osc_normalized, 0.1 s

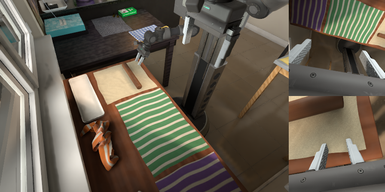R 316 -307 831, 50 -3 -87, -6 -100 0, 42. L 474 364 1368, 0 0 -100, 0 -100 0, 110. Camera 783 602 1606, -32 -57 -76, -86 51 -1

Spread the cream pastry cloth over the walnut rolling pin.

[0.000, 0.000, 0.000, 0.000, 0.000, 0.000, 0.24, 0.030, -0.010, -0.025, 0.000, 0.000, -0.028, -1.00]
